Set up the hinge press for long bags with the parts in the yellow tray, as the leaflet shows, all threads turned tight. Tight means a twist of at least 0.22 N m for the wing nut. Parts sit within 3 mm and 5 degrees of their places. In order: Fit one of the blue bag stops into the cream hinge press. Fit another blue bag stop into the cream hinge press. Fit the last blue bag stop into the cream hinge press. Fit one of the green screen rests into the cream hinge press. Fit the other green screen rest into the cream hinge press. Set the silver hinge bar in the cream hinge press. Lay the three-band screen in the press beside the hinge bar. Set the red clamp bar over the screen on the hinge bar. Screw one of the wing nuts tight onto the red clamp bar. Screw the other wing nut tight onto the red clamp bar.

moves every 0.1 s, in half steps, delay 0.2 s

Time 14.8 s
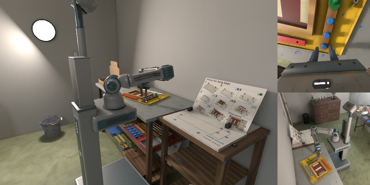C516 R508619601500600500590500456034e546546523

R500512500501500501466
hold
R500502500500500500500
hold
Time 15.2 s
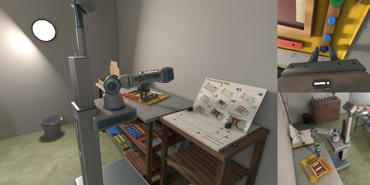C516 R508625601500600500590500456026e546550523

R500498500
R501478499
R504454493
R520434473e499466458
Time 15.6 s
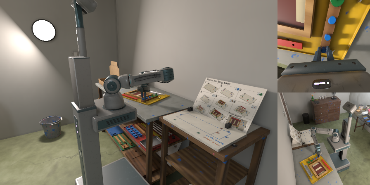C516 R508625601500600500590500456017e546550523

R542430449e499468428
R563450425e498478400
R575476409e494488384
R581494403e489502377
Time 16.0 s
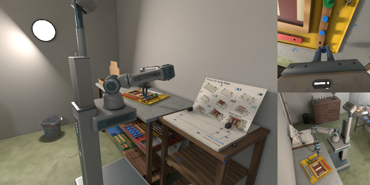C516 R513613596500600500590500457017e546543515

R583498403e482506382
R581500403e475508389
R581500403499500499500e470506395
R582500401e464506401
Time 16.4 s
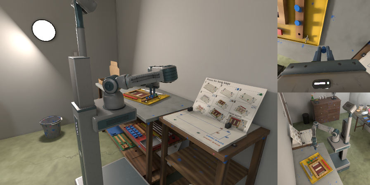C516 R529610576499600501590501456017e544543489

R583500403e462508409
R583500403e461510419
R582500404e461508428
R581500403e463508437
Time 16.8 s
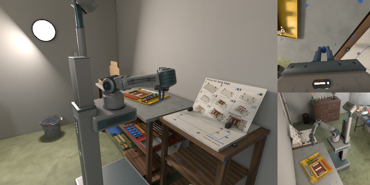C516 R546610556500600501590501457017e536544468

R581500403e464510444
R581504406e469512454
R577510410e476514467
R557518433e485516478
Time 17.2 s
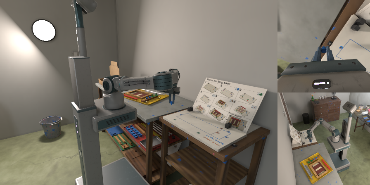C516 R564610535500600501590500457017e528547454

R534522458e493516487
R516516483
hold
R500500500
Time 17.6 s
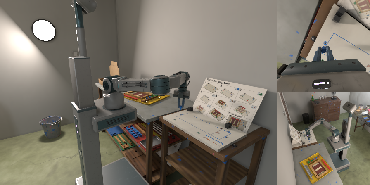C516 R576613520500600500590500457017e525550449

R499500501
R499502501
R500514503
R502526504
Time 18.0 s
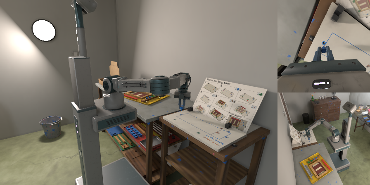C516 R576614520500600500590500457017e525550448

R504532504
R503530503
R500526503e503520500
R499524501
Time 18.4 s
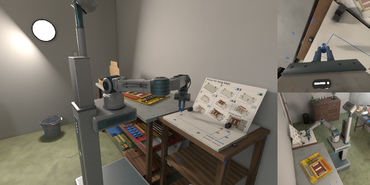C516 R577619520500600500590500456017e525552449

R500524500
R500526500
R500518500
hold
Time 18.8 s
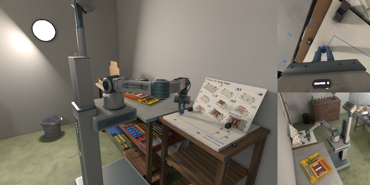C516 R577624520500600500590500456017e526556449

hold
R500504500499500501514
hold
R500504500500500500500
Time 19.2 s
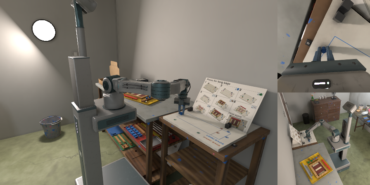C516 R577626520500600500590500456017e526556449

hold
R497488500
R499468501e497488497
R489448514e500478503
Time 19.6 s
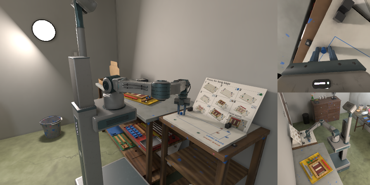C516 R577626520500600500590500456031e526557449

R473436540e508466515
R454446569501500499503e515468525
R438468592e525478537
R429490601503500500500e533486550
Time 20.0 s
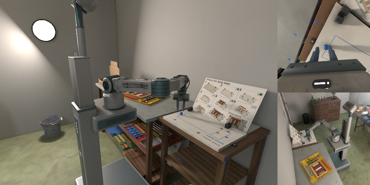C516 R574617524500600500590500456031e526552450

R427500607503500500500e537494557
R427500607503500500500e539496564
R428500605503500500500e539494572
R428500605503500500500e539498581
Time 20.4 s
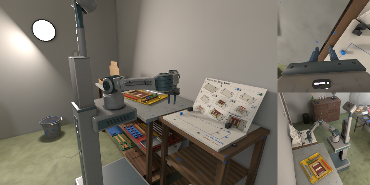C516 R561613545501600502590500456034e533548460

R427500607504500498500e537498589
R427500607e534498595
R428500605503500500500e529494604
R428500605503500500500e524498608
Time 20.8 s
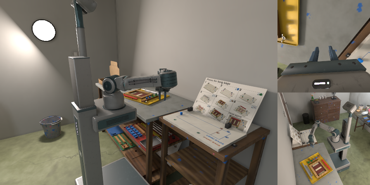C516 R545613567502600503590500456034e541547477

R428500605504500498500e517498613
R428502605504498498500e510500614
R430504604504498498500e502500617
R439508588e499508598
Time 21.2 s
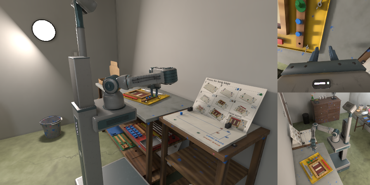C516 R530613589503600505590500456034e546547500

R457514564503500500500
R476516535
hold
R499502501
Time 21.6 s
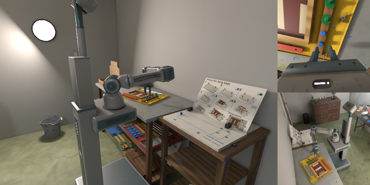C516 R518615608504600507590500457034e546548521

hold
hold
R500516497
R500532497
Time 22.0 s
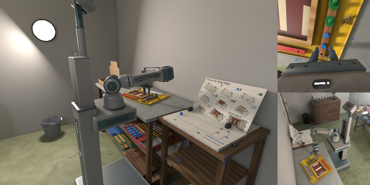C516 R516616609503600507590500457034e546548523

R501538499500502500500
R500536500e503524503
R500524500
R500514500500500500467
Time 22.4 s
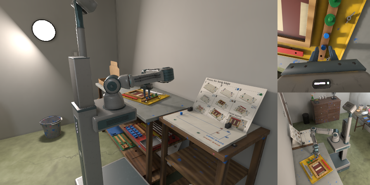C516 R517621609503600507590500456034e546550523

R500504500
hold
hold
R500498500
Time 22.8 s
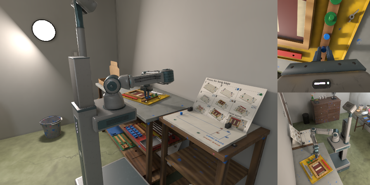C516 R516624609503600507590500456017e547553524

R501478499
R504452493
R520432467500502500500e500464456
R539428438500504500500e502466419
R557448411500508500500e501478388
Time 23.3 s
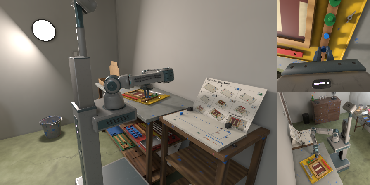C516 R517620608504600507590500456017e546549523

R566476395499510501500e495490377
R570496388499510501500e488500370
R572500386500510500500e478502372
R572500386499510499500e471504379
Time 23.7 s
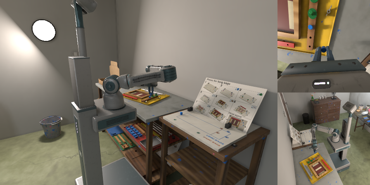C516 R527609592504600507587500452017e546545502

R570500388499510499500e464506386
R572500389500512500500e457506391
R572500386500512500500e452504400
R572500386497510500500e452508411
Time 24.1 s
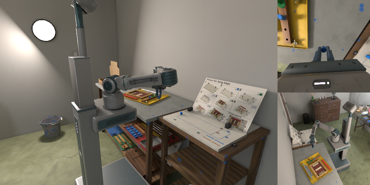C516 R542609568504600507584500445017e540546476

R572500389497510500500e451508418
R572500389500510500500e450508428
R572500389500510500500e451508435
R570500388499510499500e454510443
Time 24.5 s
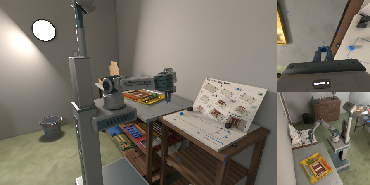C516 R557609544504600507579501439017e530548456

R572500389499510499500e459508453
R573500387499512499500e465506464
R573498387500512500500e471508470
R570498388500510500500e475506477
